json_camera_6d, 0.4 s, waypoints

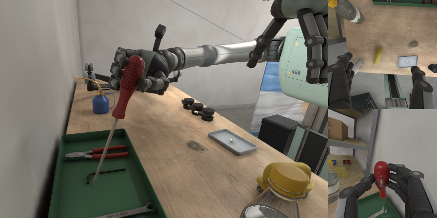R -56 -56 338, -21 33 -92, -91 -41 6, 26, tips 0 -23 144, 23 19 146, 0 21 146, -23 16 146. L 227 -82 366, -7 93 35, -35 -35 87, 126, tips 0 76 145, 23 -74 147, 0 -74 147, -23 -74 147. Camera 344, 7 -93 -35
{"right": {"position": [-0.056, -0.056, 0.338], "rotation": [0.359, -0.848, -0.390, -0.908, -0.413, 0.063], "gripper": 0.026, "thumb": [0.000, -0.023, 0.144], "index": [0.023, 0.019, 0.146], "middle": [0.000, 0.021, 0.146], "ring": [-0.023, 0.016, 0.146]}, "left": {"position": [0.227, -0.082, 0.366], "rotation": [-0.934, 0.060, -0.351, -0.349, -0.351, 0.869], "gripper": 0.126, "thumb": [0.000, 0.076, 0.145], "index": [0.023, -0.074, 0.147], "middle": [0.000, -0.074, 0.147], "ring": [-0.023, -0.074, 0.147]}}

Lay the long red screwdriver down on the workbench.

{"right": {"position": [-0.051, -0.061, 0.342], "rotation": [0.357, -0.848, -0.392, -0.907, -0.415, 0.072], "gripper": 0.011, "thumb": [0.000, 0.006, 0.130], "index": [0.023, 0.001, 0.139], "middle": [0.000, 0.006, 0.140], "ring": [-0.023, 0.000, 0.139]}, "left": {"position": [0.227, -0.082, 0.366], "rotation": [-0.934, 0.059, -0.351, -0.349, -0.350, 0.869], "gripper": 0.126, "thumb": [0.000, 0.076, 0.145], "index": [0.023, -0.074, 0.147], "middle": [0.000, -0.074, 0.147], "ring": [-0.023, -0.074, 0.147]}}
